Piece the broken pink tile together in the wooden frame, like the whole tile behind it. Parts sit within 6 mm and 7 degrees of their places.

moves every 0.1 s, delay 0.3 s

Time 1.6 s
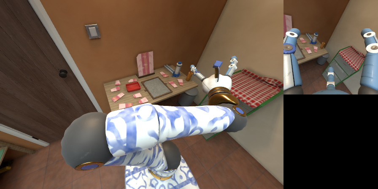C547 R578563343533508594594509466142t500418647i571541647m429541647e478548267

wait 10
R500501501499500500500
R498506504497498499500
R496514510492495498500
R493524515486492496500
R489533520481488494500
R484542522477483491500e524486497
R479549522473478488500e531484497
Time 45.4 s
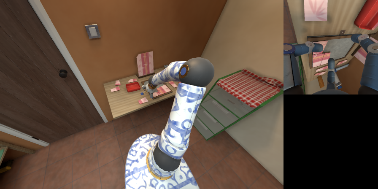C547 R518654402497587549489451587061t500473631i552530646m476515633e542545315

R501500501 B528473500
B534467500
B538462500
B542459499
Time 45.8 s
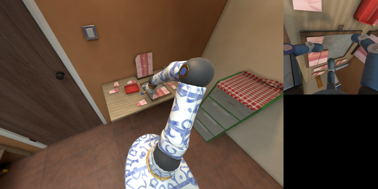C547 R518654402497587549489451587061t500473631i552530646m476515633e541545313

B545457499
B547455500
B546455500
B545456500
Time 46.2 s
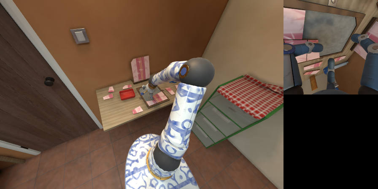C547 R518654402497587549489451587061t500473631i552530646m476515633e542545315

B543459499
B540462500
B534467500
B529472500
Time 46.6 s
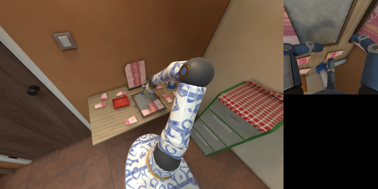C547 R518654402497587549489451587061t500473631i552530646m476515633e540545312

B522478500
B516485500
B508492500
hold
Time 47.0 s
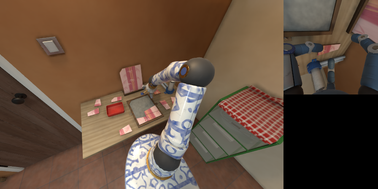C547 R518654402497587549489451587061t500473631i552530646m476515633e541545313

hold
hold
hold
hold
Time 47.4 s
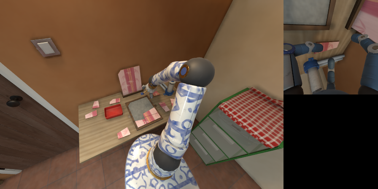C547 R518654402497587549489451587061t500473631i552530646m476515633e542545315

R499499500
R495497499500499500500
R490494498500498500500
R481494496500496500500
R471495495499493500500
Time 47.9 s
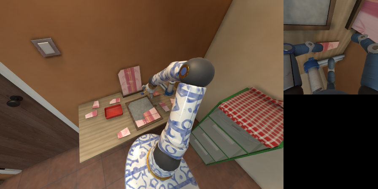C547 R518654402497587549489451587061t500473631i552530646m476515633e542545315

R459497492499491500500
R450499490500489501500
R443500489500488501500e486502508
R440500489500488501500e487504510
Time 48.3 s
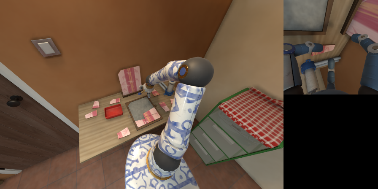C547 R510652401494587548484452586061t500473631i552530646m476515633e540544314

R440500489500487501500
R439500489500487501500
R440500489500487501500
R440500489501488501500
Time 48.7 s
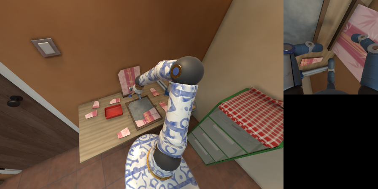C547 R487652396486587546470452582061t500473631i552530646m476515633e534545317

R440499489501488501500e480511515
R439499488501488501500e480513516
R440500489501487501500
R439501489501487501500
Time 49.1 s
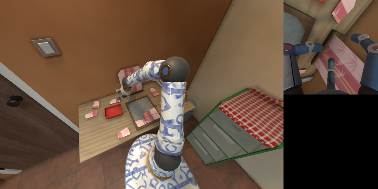C547 R461652392477587543456451575061t500473631i552530646m476515633e526548322

R439503489499488500500
R440507489496488498500
R443515491490488494500
R448524493484488490500e460561533
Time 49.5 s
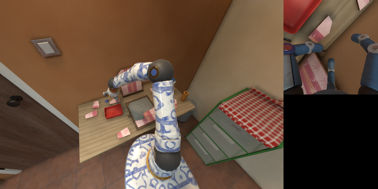C547 R435652387469587540444450566061t500473631i552530646m476515633e516555329

R459529495480489488500
R469529497479491488500
R480523498483494490500
R489517500489497493500
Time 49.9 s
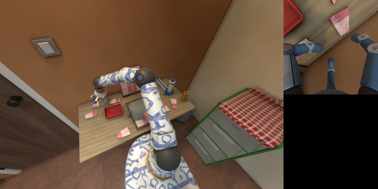C547 R412658382472594522429465561061t500473631i552530646m476515633e501573341

R496507501495499497500
R499502501
R500499501
hold
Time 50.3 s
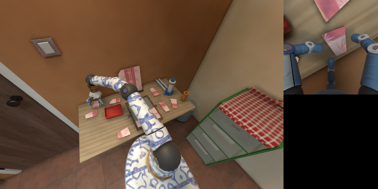C547 R403668380485599496420490559061t500473631i552530646m476515633e481597342

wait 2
R500504501500500500500
R501509501500499500500
R501512501
R500511500
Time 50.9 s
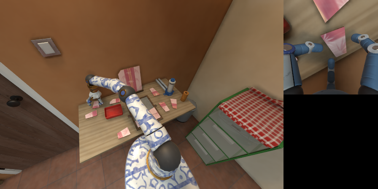C547 R402670380487599494420493559061t500473631i552530646m476515633e479599341

R500509500
R500506500
hold
hold
